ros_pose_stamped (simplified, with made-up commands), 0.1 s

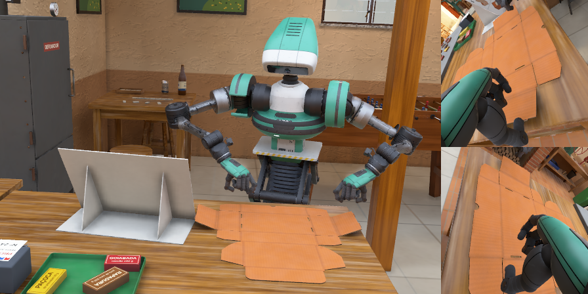R 482 -81 846, 2 5 -100, 18 98 6, 31, tips 16 16 107, 16 79 107, 7 44 74, -10 40 66, -21 39 60. L 416 303 846, 3 -5 -100, -49 87 -6, 31, tips 16 -16 107, 16 -79 108, 6 -44 74, -10 -40 66, -21 -39 60. Base. Camera 2072 336 1461, -92 -29 -26, -31 95 4
right_pose: {position: {x: 0.4819, y: -0.0808, z: 0.8460}, orientation: {x: 0.089, y: 0.996, z: 0.028, w: 0.007}}
right_gripper: {position: 0.0306}
right_thumb: {thumb_x: 0.0161, thumb_y: 0.0156, thumb_z: 0.1070}
right_index: {index_x: 0.0159, index_y: 0.0789, index_z: 0.1075}
right_middle: {middle_x: 0.0065, middle_y: 0.0436, middle_z: 0.0742}
right_ring: {ring_x: -0.0097, ring_y: 0.0399, ring_z: 0.0663}
right_little: {little_x: -0.0209, little_y: 0.0390, little_z: 0.0598}
left_pose: {position: {x: 0.4160, y: 0.3026, z: 0.8456}, orientation: {x: -0.252, y: 0.967, z: -0.027, w: 0.008}}
left_gripper: {position: 0.0307}
left_thumb: {thumb_x: 0.0160, thumb_y: -0.0156, thumb_z: 0.1070}
left_index: {index_x: 0.0157, index_y: -0.0790, index_z: 0.1079}
left_middle: {middle_x: 0.0062, middle_y: -0.0437, middle_z: 0.0742}
left_ring: {ring_x: -0.0098, ring_y: -0.0401, ring_z: 0.0663}
left_little: {little_x: -0.0209, little_y: -0.0387, little_z: 0.0596}
base: {forward: 0.0000, left: 0.0000, turn_left: 0.000}

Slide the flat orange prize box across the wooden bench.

right_pose: {position: {x: 0.4809, y: -0.0793, z: 0.8468}, orientation: {x: 0.089, y: 0.996, z: 0.030, w: 0.006}}
right_gripper: {position: 0.0305}
right_thumb: {thumb_x: 0.0166, thumb_y: 0.0155, thumb_z: 0.1071}
right_index: {index_x: 0.0159, index_y: 0.0789, index_z: 0.1079}
right_middle: {middle_x: 0.0065, middle_y: 0.0436, middle_z: 0.0741}
right_ring: {ring_x: -0.0106, ring_y: 0.0399, ring_z: 0.0664}
right_little: {little_x: -0.0214, little_y: 0.0391, little_z: 0.0598}
left_pose: {position: {x: 0.4166, y: 0.3017, z: 0.8457}, orientation: {x: -0.250, y: 0.968, z: -0.027, w: 0.008}}
left_gripper: {position: 0.0304}
left_thumb: {thumb_x: 0.0159, thumb_y: -0.0155, thumb_z: 0.1070}
left_index: {index_x: 0.0154, index_y: -0.0788, index_z: 0.1078}
left_middle: {middle_x: 0.0062, middle_y: -0.0440, middle_z: 0.0745}
left_ring: {ring_x: -0.0099, ring_y: -0.0399, ring_z: 0.0666}
left_little: {little_x: -0.0206, little_y: -0.0386, little_z: 0.0596}
